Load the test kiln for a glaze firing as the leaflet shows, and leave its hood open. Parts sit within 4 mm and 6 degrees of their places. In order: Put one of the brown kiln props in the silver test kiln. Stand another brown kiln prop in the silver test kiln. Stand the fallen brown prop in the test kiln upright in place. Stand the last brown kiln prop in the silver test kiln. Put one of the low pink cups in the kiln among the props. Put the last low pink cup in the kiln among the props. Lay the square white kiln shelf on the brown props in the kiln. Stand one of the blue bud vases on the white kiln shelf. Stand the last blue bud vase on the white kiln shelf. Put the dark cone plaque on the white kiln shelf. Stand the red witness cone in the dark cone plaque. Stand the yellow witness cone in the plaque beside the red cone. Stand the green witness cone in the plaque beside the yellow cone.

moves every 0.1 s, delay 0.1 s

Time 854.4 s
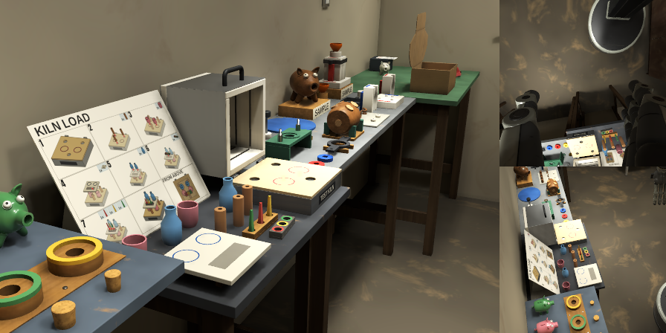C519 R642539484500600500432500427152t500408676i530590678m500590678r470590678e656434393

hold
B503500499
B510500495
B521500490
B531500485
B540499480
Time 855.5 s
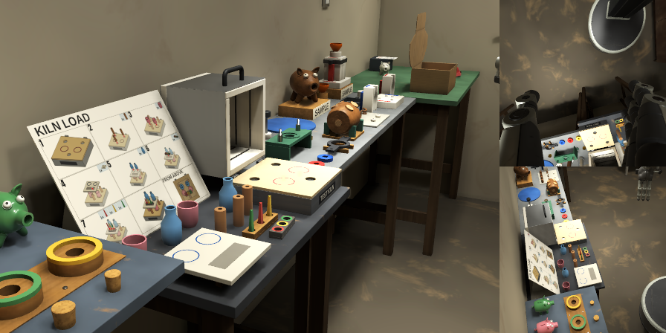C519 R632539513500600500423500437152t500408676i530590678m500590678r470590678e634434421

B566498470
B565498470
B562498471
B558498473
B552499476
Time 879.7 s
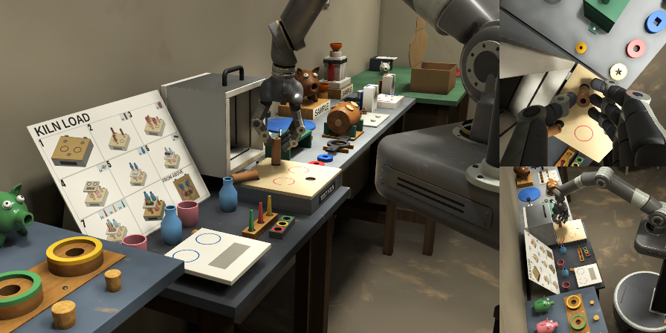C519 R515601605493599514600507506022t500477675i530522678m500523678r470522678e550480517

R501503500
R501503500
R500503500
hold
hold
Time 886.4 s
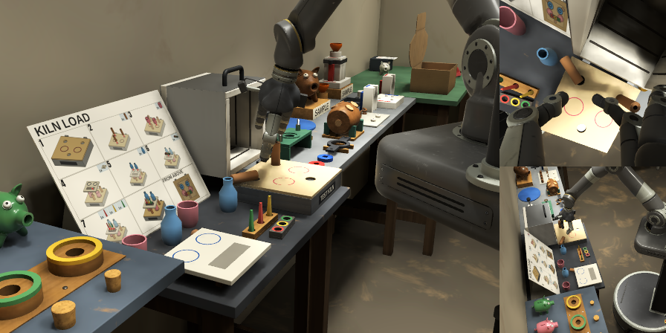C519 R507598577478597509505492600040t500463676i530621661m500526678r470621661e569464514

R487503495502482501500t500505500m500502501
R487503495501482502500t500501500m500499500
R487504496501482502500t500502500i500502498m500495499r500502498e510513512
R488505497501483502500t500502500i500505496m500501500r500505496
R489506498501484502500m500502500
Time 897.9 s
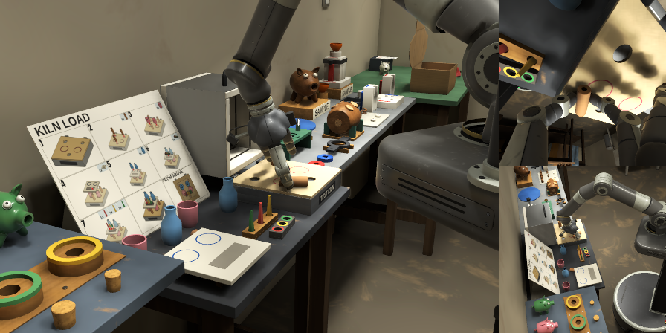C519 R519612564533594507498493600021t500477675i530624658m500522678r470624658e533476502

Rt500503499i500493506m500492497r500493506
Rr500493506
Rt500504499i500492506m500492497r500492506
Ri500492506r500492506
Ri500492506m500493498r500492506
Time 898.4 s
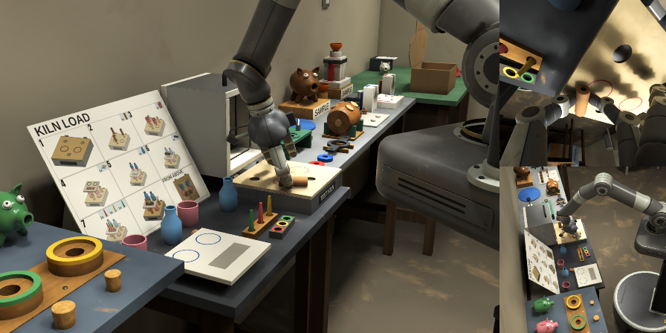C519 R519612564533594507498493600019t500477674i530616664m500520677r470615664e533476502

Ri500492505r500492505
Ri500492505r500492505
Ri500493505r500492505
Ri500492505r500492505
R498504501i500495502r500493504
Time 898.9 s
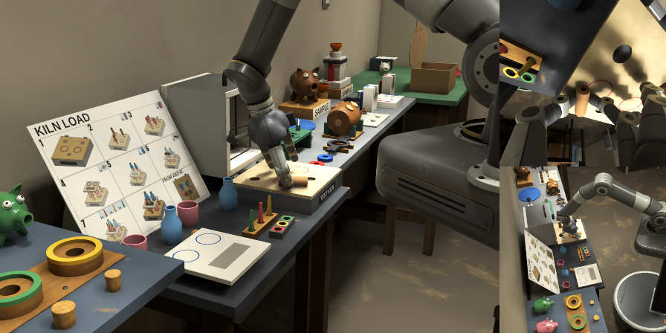C519 R519612564533594507498493600019t500477674i530606672m500520677r470604672e533476502

R498497501i500501499r500496502
R499486501502501500500i500500499e506489496
R500471500501503500500i500497501m500495498r500499500e510482493
R501466499501508501500t500502500i500498501m500498499r500501499
R501471499501514500500i500502499m500497499r500504497
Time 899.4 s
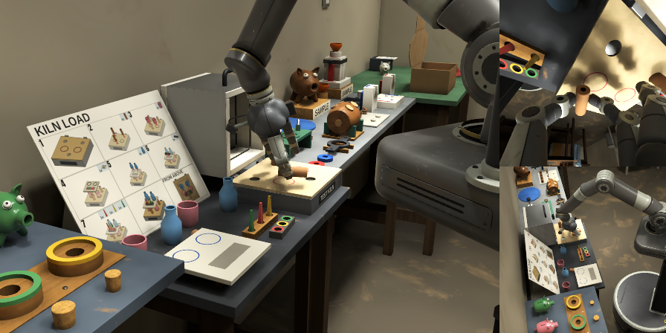C519 R519604565533594508502491600020t500477675i530600674m500520677r470598675e536472501

R504476499501517499500t500503500m500495499r500505497
R507478499501518500500t500504499i500501499m500494498r500503499
R506483500501517503500t500504499i500498501m500494498r500499501
R501491504503513507500t500504499i500496502m500495498r500495502
R496499505505510511500t500498501i500523484m500503502r500522484
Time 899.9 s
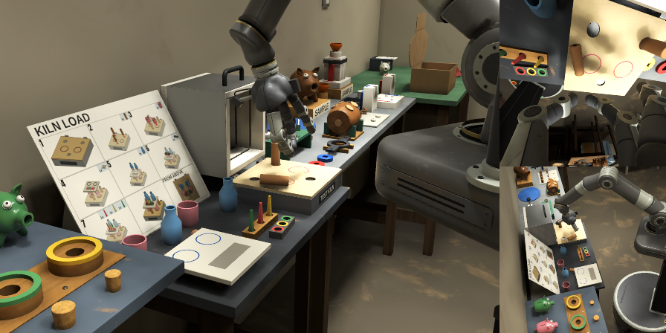C519 R521592564530595500533489594010t500480674i530601673m500514675r470602673e539465498

R494502504506508514500t500501500i500521486m500500501r500521486
R496501504506506512500t500498501i500521485m500504502r500521485
Rt500502500i500505496m500497499r500505497
R498501500501500502500t500499501i500504496m500504501r500504496
Ri500502498r500502498
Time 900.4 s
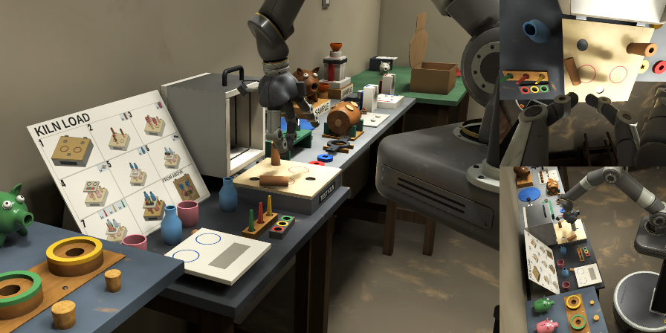C519 R519592566514599506545488589010t500480675i530622659m500514677r470622659e546460497

R501500500t500499501
R500500500t500497501m500504501
R498501500500499500500t500490500m500511500
R496503500499497501500t500490500m500510500
R493506500498493502500m500508500
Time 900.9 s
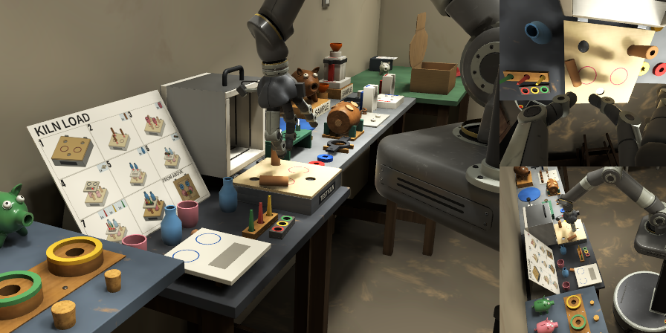C519 R518593566513599506543489590025t500475676i530625657m500523678r470624657e546460497

R490509500498490503500
R486512499497487504500
R485514499496486505500
R487514500496487504500
R491512501497489503500
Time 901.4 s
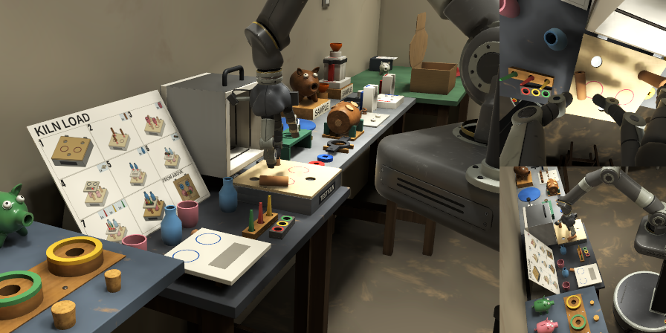C519 R510600566505600502521497598036t500469676i530625657m500528678r470624657e548465504

R495511500498493503500
R498509500499497502500
R500506500
R500504500
R500502500500500500500
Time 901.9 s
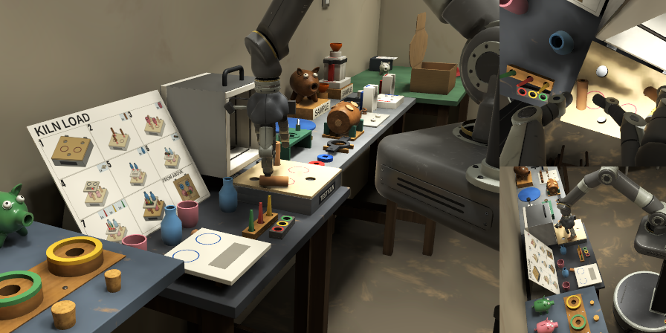C519 R509604566503600500514500599036t500469676i530625657m500528678r470624657e548468507

hold
hold
R501503500
R501508500
R501514500500501500500
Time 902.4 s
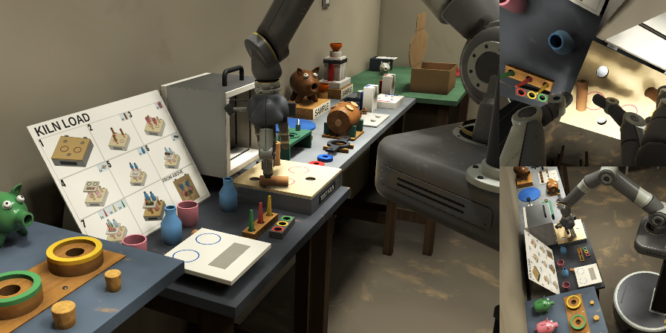C519 R509605566503600500514500599036t500469676i530625657m500528678r470624657e548468507

R501516500
R501514500
R500509500500500500500
R500505500
R500502500
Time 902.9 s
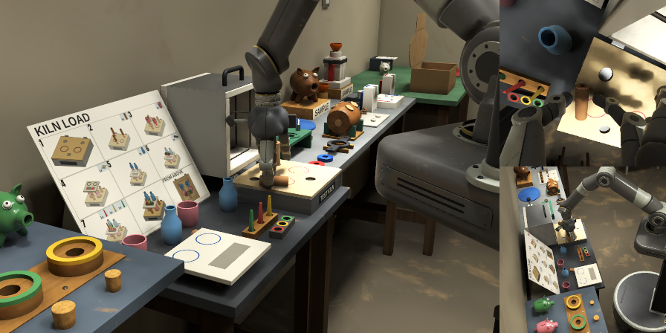C519 R509612566503600499515500599036t500469676i530625657m500528678r470624657e546472509

hold
hold
R500500500t500504500m500497500
Rt500510500m500490500
Rt500503499i500499501m500496499r500499501
Rt500502500i500501500m500498500r500501500
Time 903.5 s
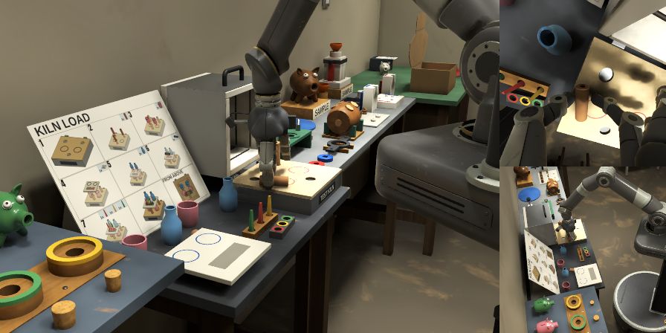C519 R509613566503600500515500599024t500475676i530624657m500522678r470624657e546473510

Rt500505500m500496500
Rt500503500i500499501m500496500r500499501
Rt500506499i500495504m500492498r500494505
Rt500506497i500492506m500489496r500493506
Ri500491507r500492506
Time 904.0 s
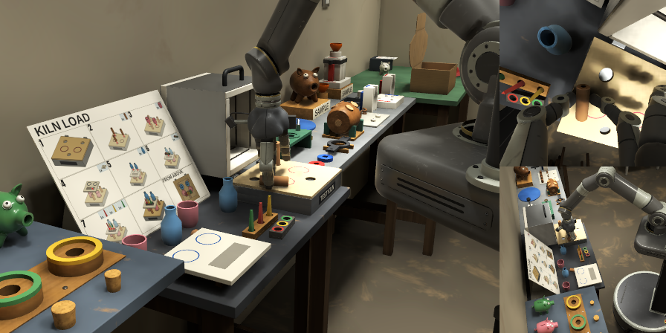C519 R509613566503600500515500599021t500477676i530620661m500521678r470622660e546472510

Rt500508497i500494505m500489496r500492506
Ri500497502r500492506
Ri500499501r500492505
Rr500492505
Rt500507498i500497502r500492505
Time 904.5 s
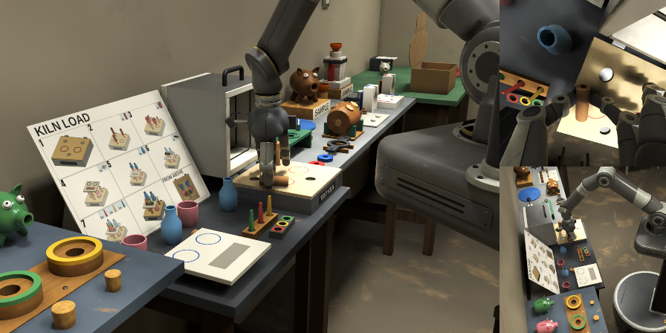C519 R509613566503600500515500599020t500477675i530609669m500520677r470609668e546473510

Ri500498501r500492505
Rr500492505
Ri500498501r500493504
Ri500496502e492501495
Re488501492
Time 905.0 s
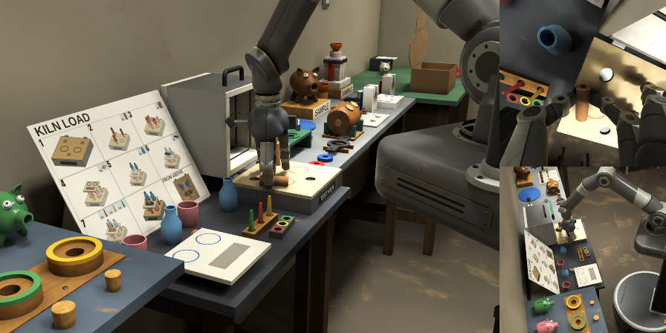C519 R509613566503600500515500599020t500477675i530606671m500520677r470599675e546473510

Ri500496502r500499500
R501499500500500501500i500496502
R502498500500500504500
R503497500501500507500i500496502r500498501
R504496499502500510500
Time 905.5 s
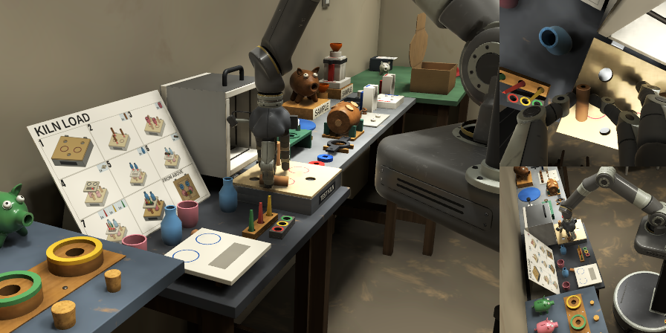C519 R510612566497600500515500599020t500477675i530600674m500520677r470597676e547471509

R504495499502500512500
R505495499502500513500i500497501
R506495499502500515500
R507495499501500515500
R507495500501500515500i500498501
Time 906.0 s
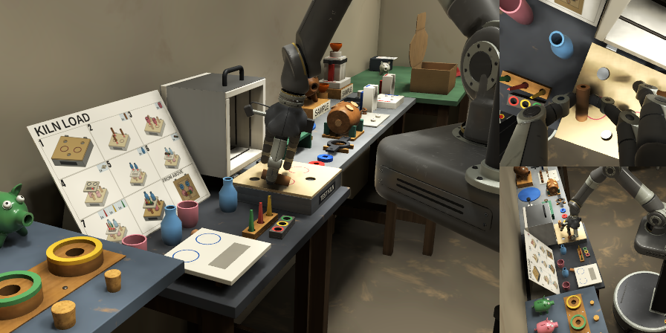C519 R512610565475597504514499599020t500477675i530596676m500520677r470595677e562466512

R506496500502501516500
R507496499502501516500e557508515
R507497499502500515500e558514514
R507498499502500515500e564522514
R507498498502500516500e568529511
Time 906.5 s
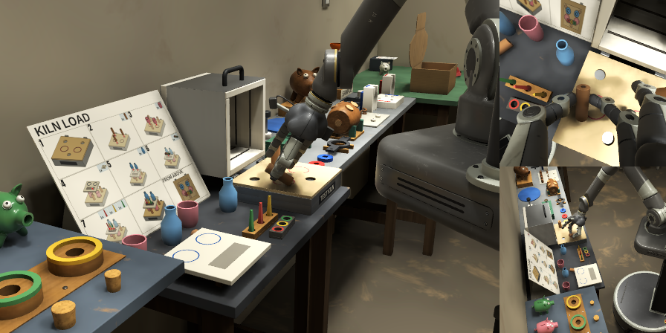C519 R514608565450586508515499599020t500477675i530594677m500520677r470595677e591468520

R508497499502500516500e571536508
R507498499502500516500
R507499499502500516500
R507499499502500516500
R507499499502500516500
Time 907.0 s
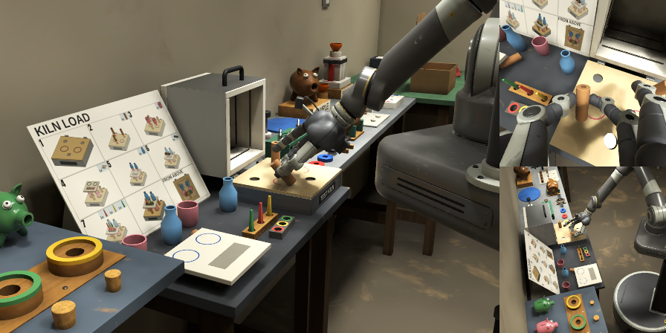C519 R518606565428568512515499599020t500477675i530594677m500520677r470595677e627488523

R507500499502500516500
R507501499502500515500
R507502498502500515500
R507502498502500515500
R508501499502500515500
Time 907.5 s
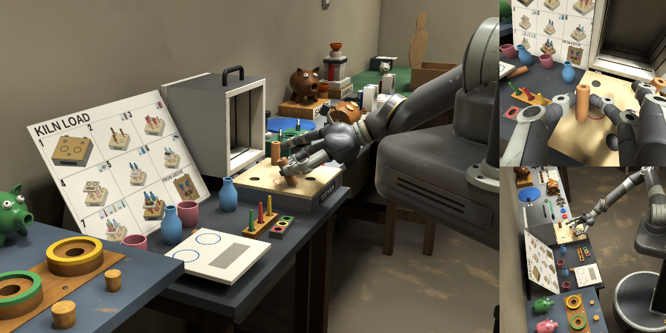C519 R522606564412545514515499599020t500477675i530594677m500520677r470595677e653518515

R507502499502500516500
R506503499502500516500
R506503499502500515500
R506504499502500513500
R505504499501500511500
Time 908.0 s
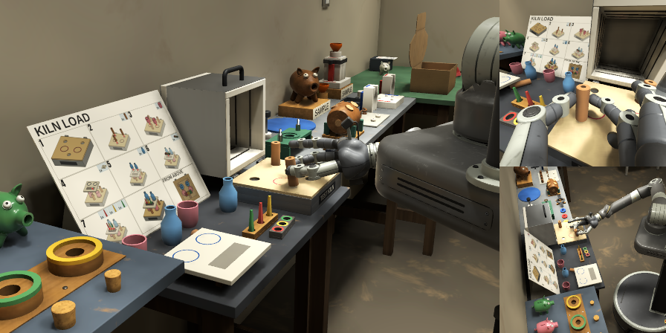C519 R525606564403517515515499599020t500477675i530594677m500520677r470595677e663547502

R504503499501500509500
R502502499501500506500
R501501500500500504500
R501500500500500503500
hold
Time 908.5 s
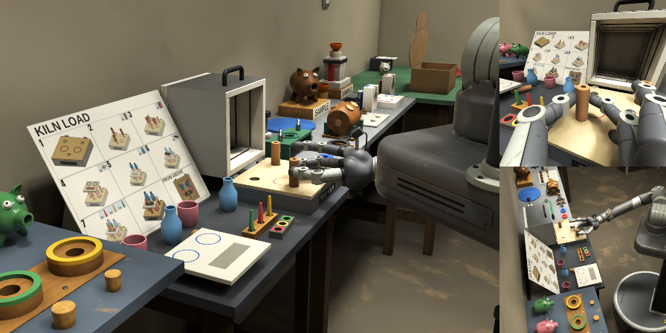C519 R527607563401504515515499599020t500477675i530594677m500520677r470595677e663560496

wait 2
Rt500505499m500492498
Rt500502499m500497499
R500501500t500499500m500501500
Rt500498500m500502500
Rt500497500m500503500
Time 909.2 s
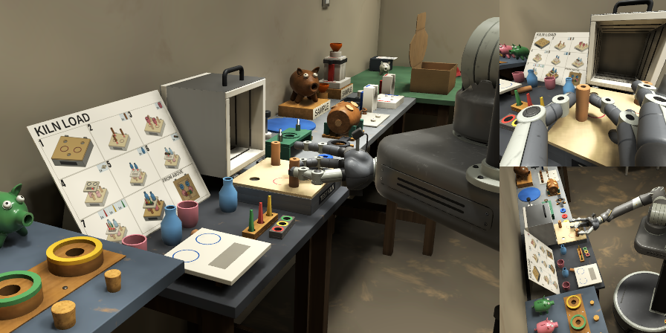C519 R527607563401503515515499599022t500477675i530594677m500521678r470595677e663561496

Rt500496500m500504500
Rt500495500i500515492m500505500r500515492
Ri500522487r500518490
Rt500497500i500523486m500503500r500517490
Rt500498500i500516489r500514490
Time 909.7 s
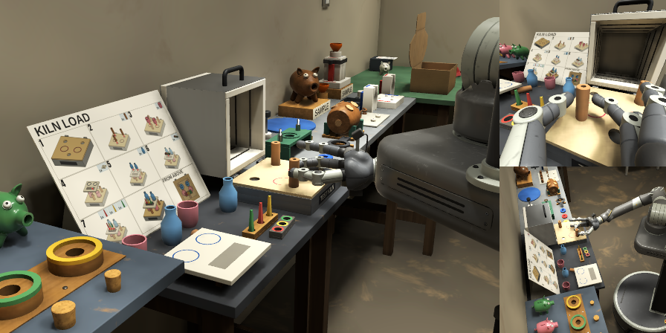C519 R527607563401503515515499599033t500471676i530610668m500527678r470609669e663562496

Ri500510492r500512490
Ri500505495r500510492
Ri500503497
R500499499499500498500i500505496r500503497
R500498499499500496500i500505496
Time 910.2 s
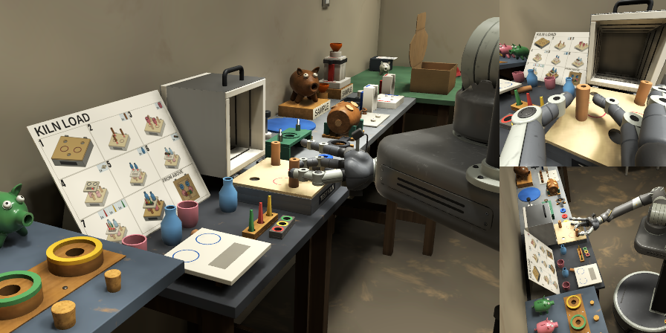C519 R527607563401504515515499599035t500470676i530620661m500528678r470624658e663562496

R499497500498500493500
R499497500498499490500
R500496501498499486500
R499496500498498484500
R498496500499497483500
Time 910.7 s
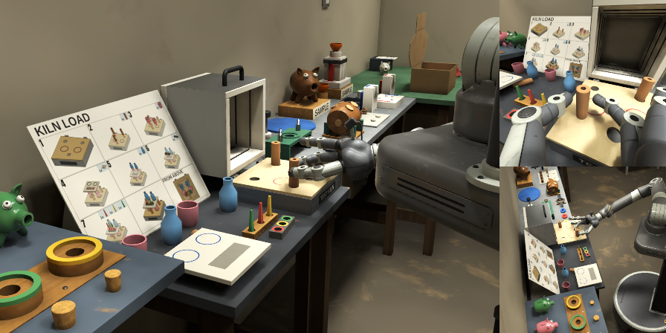C519 R527606563404523514514500599035t500470676i530623658m500528678r470624657e664546502

R498496500499497482500
R499495501498498482500
R498495500499498482500
R498496500499498482500
R498496500499498482500
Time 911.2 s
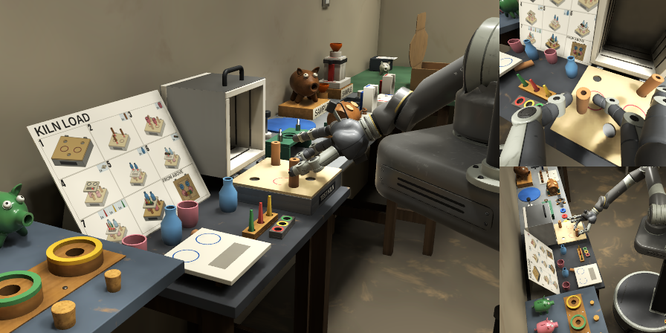C519 R526605563416554509510499600035t500470676i530623658m500528678r470624657e653511515

R497496501500497483500
R497496500500497483500
R497496500500498482500
R497496500500497482500
R497496500500497482500
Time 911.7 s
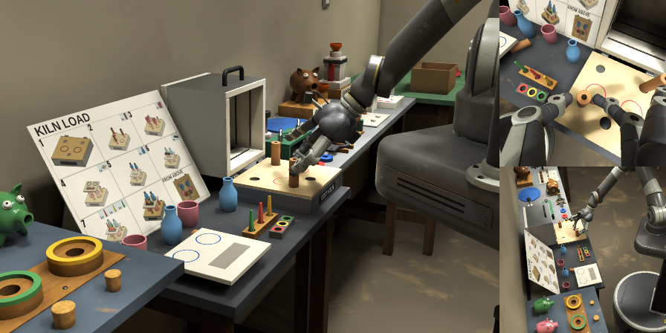C519 R525603563437578505505497600036t500470676i530623658m500528678r470624657e624479519

R497497501501497482500
R497497500501498482500e435472487
R497497500501498482500e441479486
R498498500501498483500
R498499500501498486500
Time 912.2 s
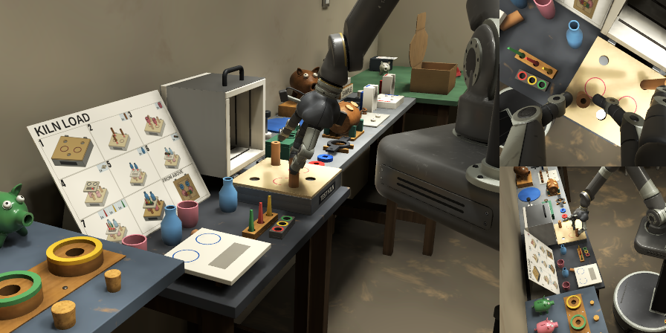C519 R524602564465594504500495600036t500470676i530623658m500528678r470624657e590461514

R498499500501498490500
R500500499500499493500
R501501500500499496500
R500501500500499498500
hold
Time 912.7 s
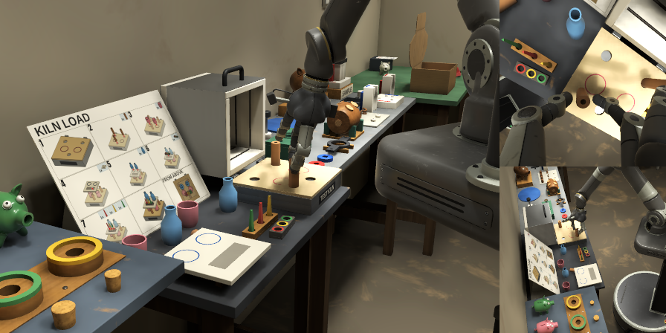C519 R524601564478598504497495600036t500470676i530623658m500528678r470624657e575458509

R500500500500500499500
hold
hold
R501500499
Rt500504500m500496500
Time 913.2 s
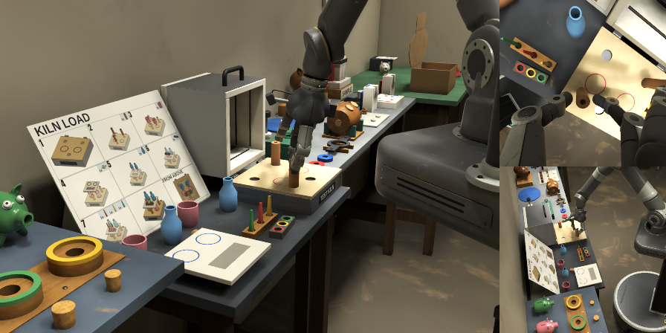C519 R524602564479598504496495600036t500470676i530623658m500528678r470624657e574458509

Rt500505500
Rm500496500
Rt500505500m500496500
R501500500t500504500m500496500
Rt500504500m500496500
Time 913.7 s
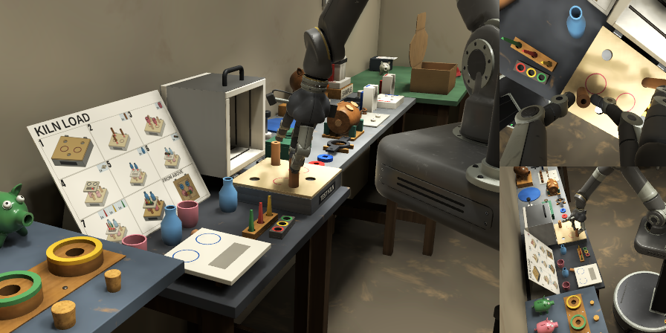C519 R524602564479598504497495600024t500476676i530623658m500523678r470624657e574458509

Rt500501500i500501499m500498500
Rt500502499i500499501m500496499r500497503
Ri500497503r500496504
Rt500503499i500496503m500495498r500494505
Ri500496503m500496499r500492506
Ri500497503r500492506
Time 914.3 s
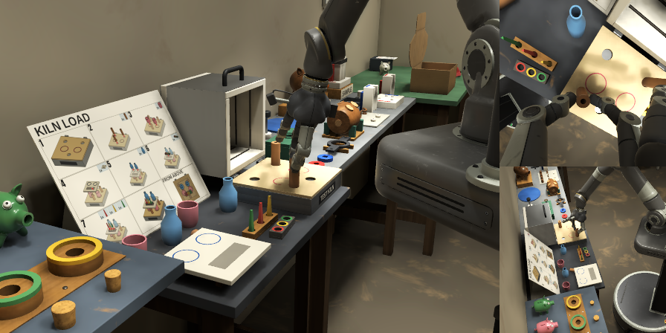C519 R525602564479598504497495600021t500477675i530620661m500521678r470621660e574458509

Ri500494504r500494505
R500499500r500495504
R500494500
R498489501500499500500i500497502
R491484505500494500500
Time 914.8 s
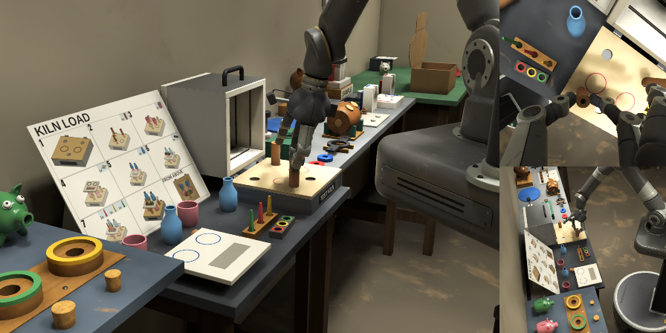C519 R524601564479598504497495600021t500477675i530613666m500521678r470612667e574457508

R482482511500489500500
R473485516500486500500
R467490519500484500500
R465496521500483500500
R466501520500484501500
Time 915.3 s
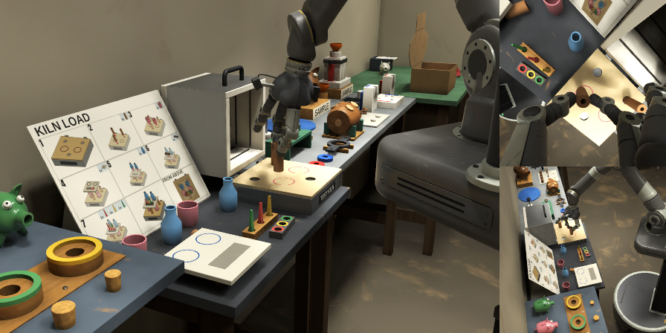C519 R513593570479598500476495597021t500477675i530611668m500521678r470611668e571460510

R474508516500487501500
R482513510501490501500
R491513505501495500500
R498509501
R501506500
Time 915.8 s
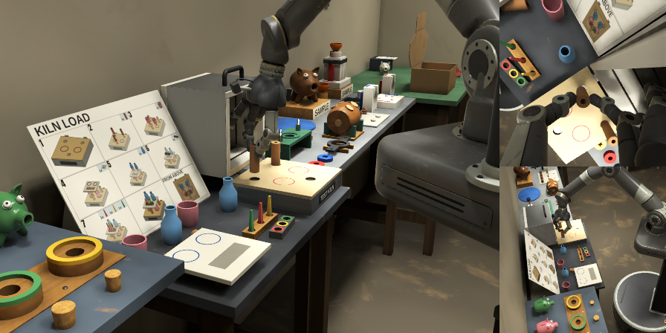C519 R501597577479598495455495589021t500477675i530611668m500521678r470611668e565472518

R501503500
R500501500500500501500
hold
hold
R500501501
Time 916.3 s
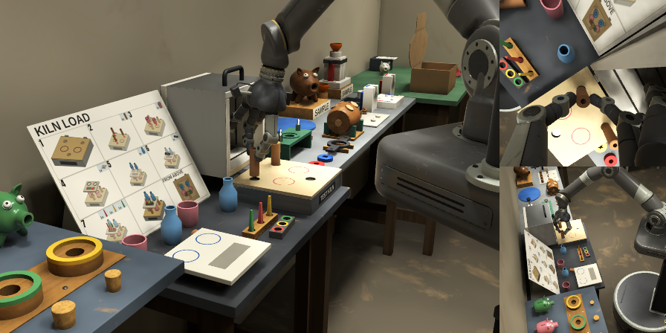C519 R501599577479598495455495589021t500477675i530611668m500521678r470611668e565473519

R499503501
R500504501
R500503500
R500503500
R500504500
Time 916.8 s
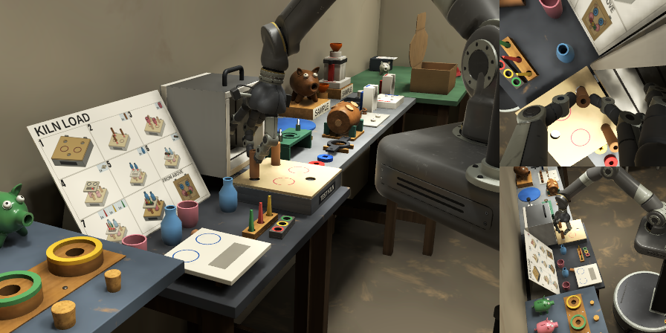C519 R501600578479598495455495589021t500477675i530611668m500521678r470611668e565474520

R500504500
R500503500
R500502500
R500501500
hold
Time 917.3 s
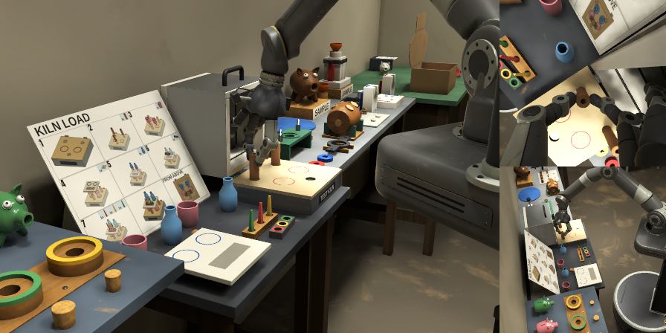C519 R501602578479598495455495589021t500477675i530611668m500521678r470611668e565475520

hold
R500500500
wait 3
R500501500
Rt500502500m500497499
R500501500t500501500m500499500
R500501500t500499500m500501500
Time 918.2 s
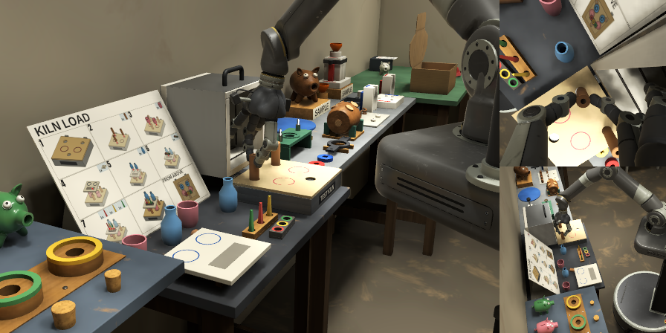C519 R500603578479598495455495589021t500477676i530611668m500521678r470611668e565475521

Rt500498500m500502500
Rt500496500m500504500
Rt500495500m500505500
Rt500495500i500507495m500505500r500507495
Rt500496500i500510493r500510493
Ri500511492r500511492
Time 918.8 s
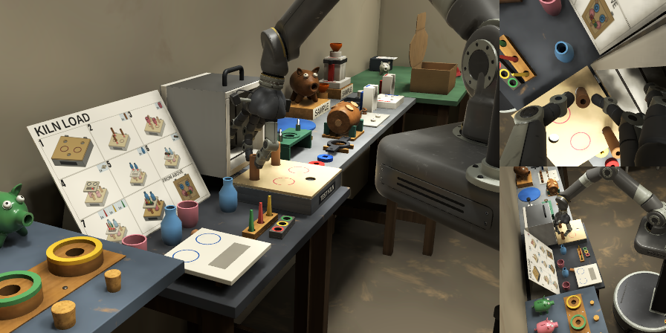C519 R500603578479598495455495589031t500472676i530612667m500527678r470612667e565476521

Ri500508494r500507494
Rr500504496
Ri500502498r500504497
hold
Ri500502498
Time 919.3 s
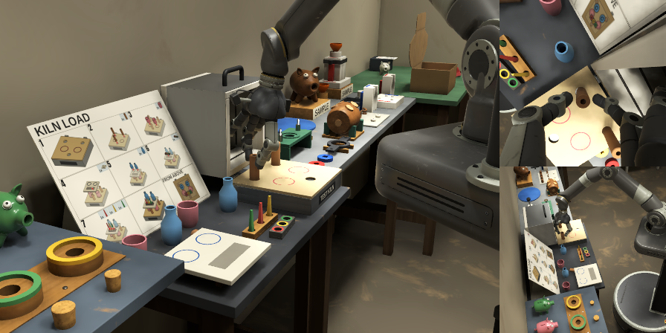C519 R500603578479598495455495589035t500470676i530623659m500528678r470621660e565476521

Ri500503497
hold
hold
R501494499
R501487499i500504496
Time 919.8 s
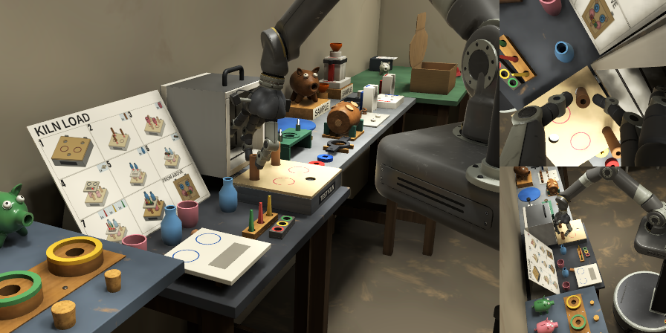C519 R501603578479598495455495589035t500470676i530622659m500528678r470625656e565476521

R502481495500502499500
R505480488500506498500t500501500m500499500
R510486474501511497500
R515493463501514496500e500469473
R516497457501516495500e497472471
